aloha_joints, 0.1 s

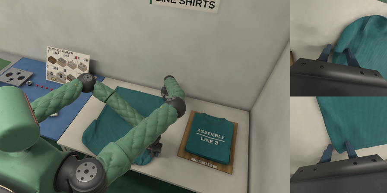R joints 89 27 -123 52 111 -63 21, 1015 -335 795, 0 0 -100, 1 100 0, 42. L joints 88 -14 -115 90 -93 65 -75, 515 -372 799, 0 0 -100, 1 100 0, 48. Torso joints 709. Base. Camera -169 -562 2059, 66 23 -72, 33 -94 0
[1.533, -0.242, -2.009, 1.573, -1.621, 1.142, -1.315, 0.43, 1.550, 0.463, -2.151, 0.903, 1.945, -1.096, 0.365, 0.38, 0.709, 0.000, 0.000, 0.000]

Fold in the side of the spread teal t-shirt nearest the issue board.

[1.532, -0.241, -2.010, 1.575, -1.623, 1.140, -1.315, 0.43, 1.548, 0.461, -2.152, 0.900, 1.944, -1.095, 0.365, 0.38, 0.708, 0.000, 0.000, 0.000]
